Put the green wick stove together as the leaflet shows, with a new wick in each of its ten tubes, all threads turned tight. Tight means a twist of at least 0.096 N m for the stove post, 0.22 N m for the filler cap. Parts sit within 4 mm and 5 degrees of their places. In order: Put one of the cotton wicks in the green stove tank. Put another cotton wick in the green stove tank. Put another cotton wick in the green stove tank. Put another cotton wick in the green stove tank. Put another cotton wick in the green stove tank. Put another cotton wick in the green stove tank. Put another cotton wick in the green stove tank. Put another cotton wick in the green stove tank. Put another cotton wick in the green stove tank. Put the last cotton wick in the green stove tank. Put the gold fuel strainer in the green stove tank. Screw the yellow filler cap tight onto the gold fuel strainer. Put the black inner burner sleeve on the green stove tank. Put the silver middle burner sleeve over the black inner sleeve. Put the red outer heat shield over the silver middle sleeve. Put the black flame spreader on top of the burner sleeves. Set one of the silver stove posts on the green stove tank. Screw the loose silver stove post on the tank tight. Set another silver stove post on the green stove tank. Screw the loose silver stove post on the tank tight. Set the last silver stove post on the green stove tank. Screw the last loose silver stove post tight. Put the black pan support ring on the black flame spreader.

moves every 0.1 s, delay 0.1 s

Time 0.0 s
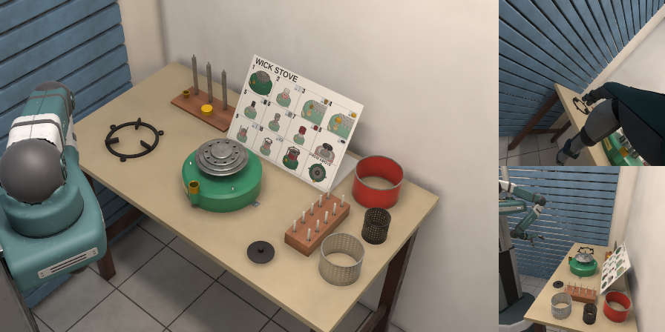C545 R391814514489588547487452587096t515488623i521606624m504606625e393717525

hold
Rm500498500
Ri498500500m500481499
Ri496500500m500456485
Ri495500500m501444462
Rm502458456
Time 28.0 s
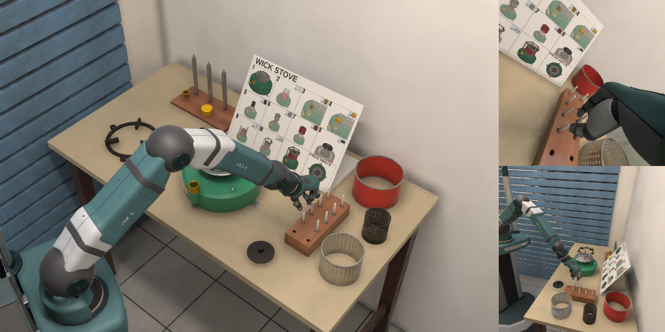C545 R544822542505600503582494556007t516531625i515563625m506543574e464714483

hold
R500500500
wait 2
R500506500
R500512500
R500516500
R500515501
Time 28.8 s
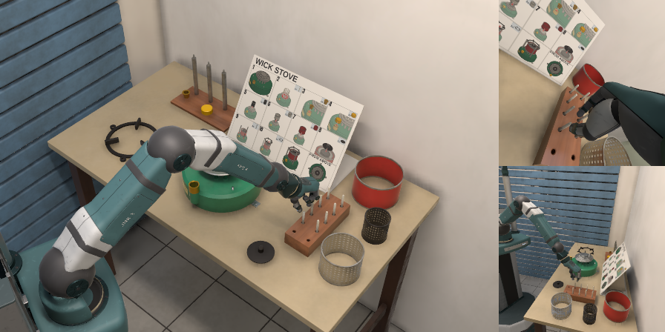C545 R544825542505600503582494556007t516531625i515563625m506543574e465716484

R499514500
R499511500
hold
R500502500
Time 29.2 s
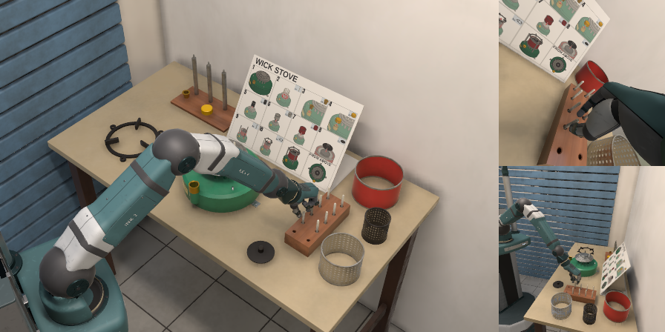C545 R544830542505600503582494556007t516531625i515563625m506543574e467719485

hold
Rt500505500i501495500
hold
Rt500505500i501495500
Rt499505500i500495500
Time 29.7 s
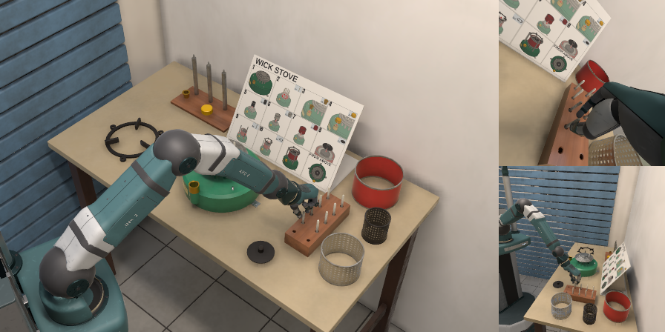C545 R544830542505600503582494556001t516534625i516559626m506543574e467719485

Rt499505500i500495500
Rt499505500i500495500
Rt501503499i501497499
Rt501506497i501493497m500500498
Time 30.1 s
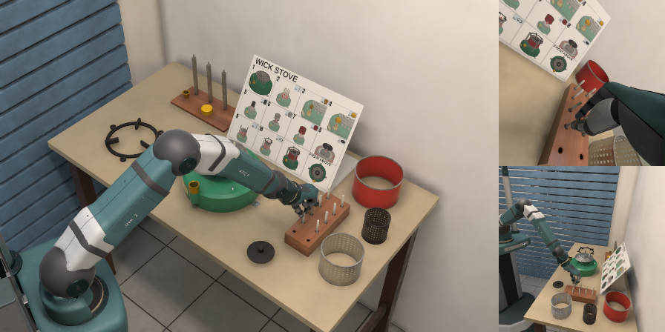C545 R544830542505600503582494556000t515538625i516556626m506543574e467719485

Rt501507497i501492497m500500497
Rt501509497i501491497m500500497
R500495500i501492498m500500497
R500486500m500500497
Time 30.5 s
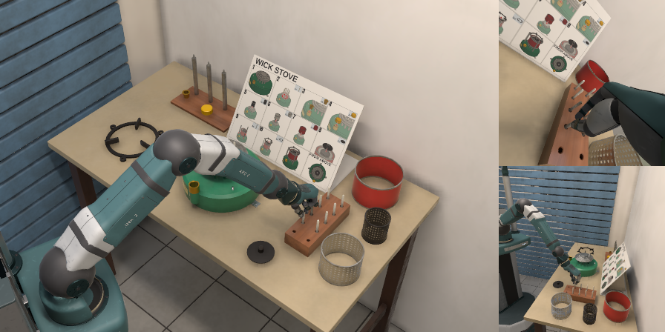C545 R544830542505600503582494556000t515538624i516555626m506543571e466718485

R500476500t501507498i501493498m500500497
R500471500t500505499i501495498m500500497
R497473502m500501498
R493478507500498500500
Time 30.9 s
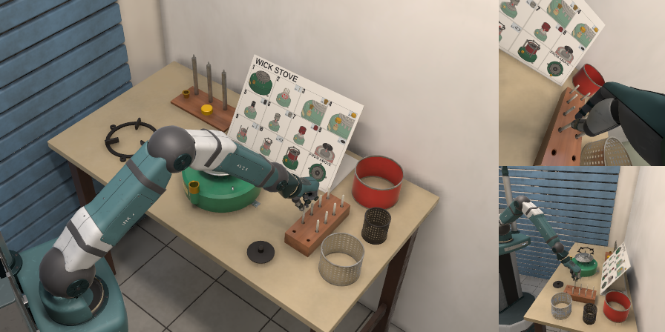C545 R544821542505600504582494556000t515538625i516555626m506543568e463713482

R484481515500496500500
R474481525500494500500
R466479533500492500500
R462479537500491500500
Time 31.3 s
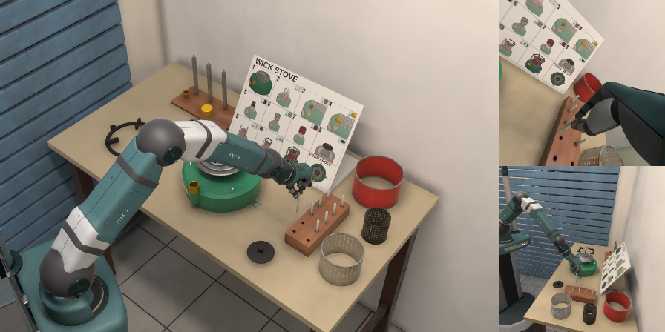C545 R536813549505600504579494562000t515538625i516555626m506544567e456708484

R461479538500491501500m500500501
R460480539500491501500
R459480540500490500500t501506498
R459480540500490500500t501507498i501494498
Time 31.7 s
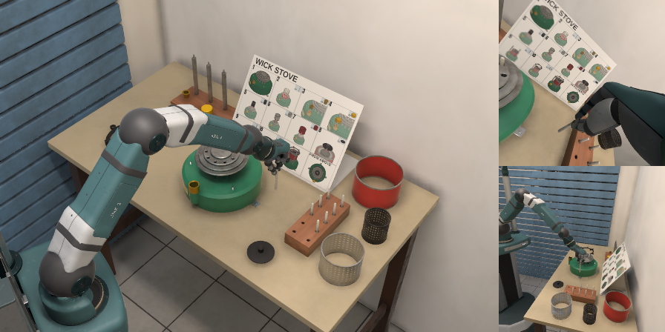C545 R518803567504600504568494573000t515538625i516555626m506544568e448704487

R459480540500490500500t501506498m500500499
R459481539500491501500t501505499i501495499
R458481539500491501500m500499500
R458482540500491500500
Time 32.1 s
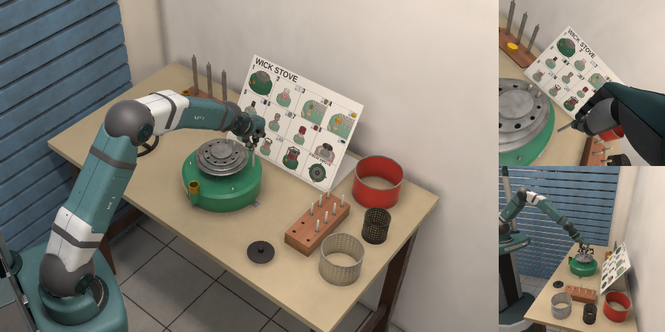C545 R502795583503600505558494581000t516538625i516556626m506544567e441703491

R458484540500490500500
R459488540500491500500
R463494535501492500500
R471503527501494500500
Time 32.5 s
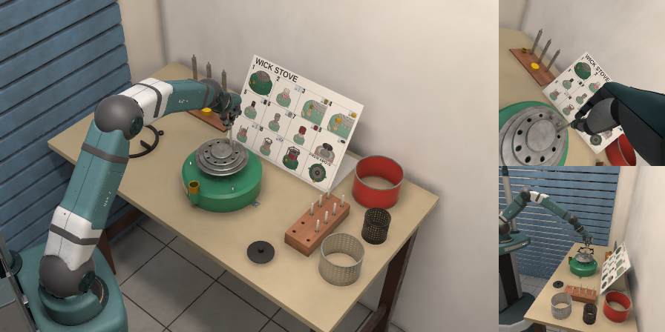C545 R487790597503600505548494588000t516538625i517556626m506543568e436704497

R481511517500496500500
R491516508
R497515502
hold
